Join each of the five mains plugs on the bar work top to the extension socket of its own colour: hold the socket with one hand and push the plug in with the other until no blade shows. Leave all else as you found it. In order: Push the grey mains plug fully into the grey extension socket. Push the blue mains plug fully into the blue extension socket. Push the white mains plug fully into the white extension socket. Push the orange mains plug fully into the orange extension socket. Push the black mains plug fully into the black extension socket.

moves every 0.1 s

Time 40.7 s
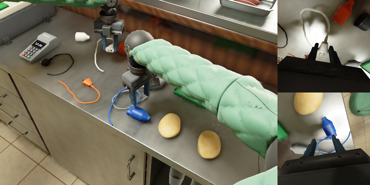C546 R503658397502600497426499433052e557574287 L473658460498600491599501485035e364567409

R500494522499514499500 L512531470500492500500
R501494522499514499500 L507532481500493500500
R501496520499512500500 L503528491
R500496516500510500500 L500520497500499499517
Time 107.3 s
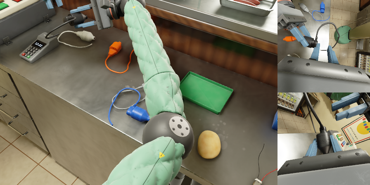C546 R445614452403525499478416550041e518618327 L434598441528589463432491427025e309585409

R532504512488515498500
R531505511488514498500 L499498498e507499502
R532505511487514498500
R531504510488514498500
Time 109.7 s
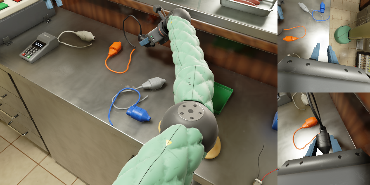C546 R509656476448572546565499576041e526604323 L434598441528589463432491427025e308584409

R500536497
R500532497
R500523497501500500517
R500511497
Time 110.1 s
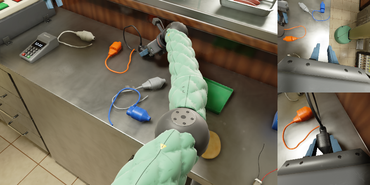C546 R509670476449573545566500575041e524611324 L434598442528589463432491427025e308584409

hold
L500498498
hold
hold
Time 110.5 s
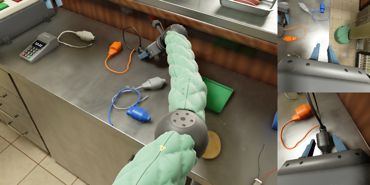C546 R509671476449573546566500575058e524612324 L434598441528589463432491427025e308584409

hold
hold
hold
R499497497
hold
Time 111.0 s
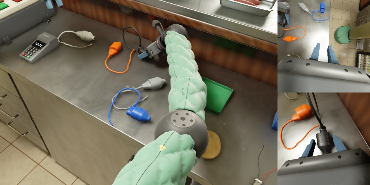C546 R508671476449573546566500575058e524612324 L434598441528589463432491427025e308584409

R499497498
hold
hold
R503485494
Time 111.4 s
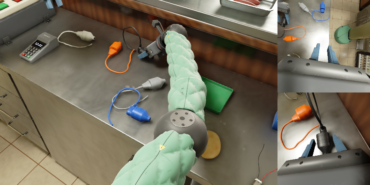C546 R508670476449573545566500575058e524612324 L434598442528589463432491427025e308584409

R507471491
R510458486e504482498
R507457481e509477493
R505455475e516479487
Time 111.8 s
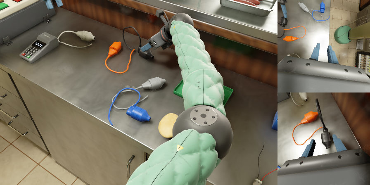C546 R511655470449573546566499575058e532602318 L434597441528589463432491427025e308584409

R501459469500500500500
R499465464
R497468462
R496472464
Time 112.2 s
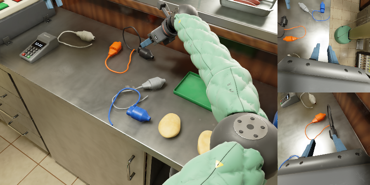C546 R511641456449573546567499574058e546590304 L434598441528589463432491427025e308584409

R496475466
R496480472
R497484479
R498491488
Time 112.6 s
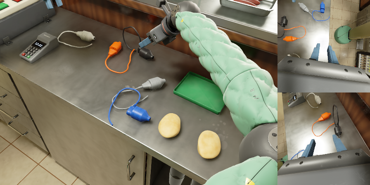C546 R509634446449573546567499574058e554584294 L434597441528589463432491427025e308584409

hold
hold
R500499498
hold
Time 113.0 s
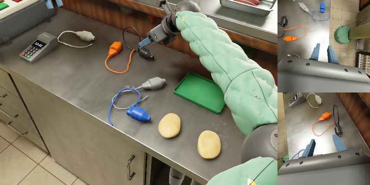C546 R509633446449573546567500575058e554583293 L434598442528589463432491427025e308584409

hold
R501497498
hold
hold
hold
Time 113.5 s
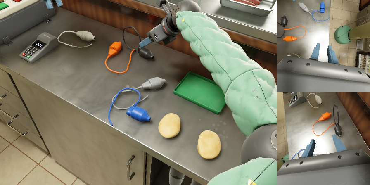C546 R509633445449573546566500575058e554583293 L434598441528589463432491427025e308584409

R500499498
hold
R500498498
hold
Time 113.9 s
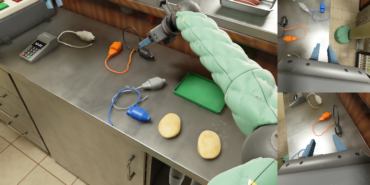C546 R509633445449573546566500575058e554583293 L434598441528589463432491427025e308584409

hold
hold
hold
hold
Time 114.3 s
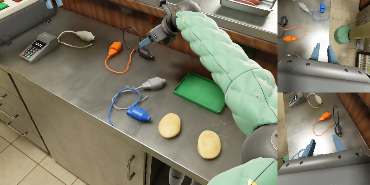C546 R509633445449573546566500575058e554583293 L434598441528589463432491427025e308584409

done
